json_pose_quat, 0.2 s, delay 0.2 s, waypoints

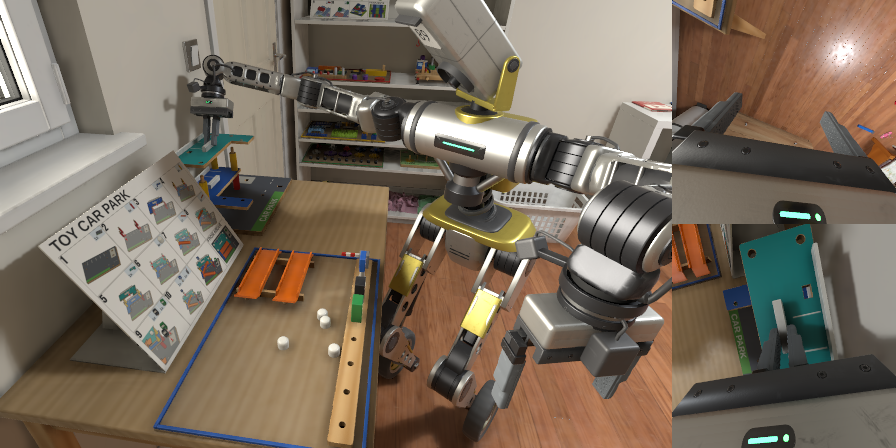R 318 -667 218, 37 26 -89, 57 -82 0, 11. L 531 347 240, 0 0 -100, -75 66 0, 110. Base. Camera 901 355 613, -64 -57 -51, -67 74 2
{"right": {"position": [0.318, -0.667, 0.218], "rotation": [0.068, -0.929, -0.288, -0.223], "gripper": 0.011}, "left": {"position": [0.531, 0.347, 0.240], "rotation": [0.000, 0.414, -0.910, 0.002], "gripper": 0.110}, "base": [0.000, 0.000, 0.000]}

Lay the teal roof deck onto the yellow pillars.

{"right": {"position": [0.319, -0.669, 0.198], "rotation": [0.067, -0.929, -0.287, -0.223], "gripper": 0.000}, "left": {"rotation": [0.000, 0.409, -0.913, 0.000]}}
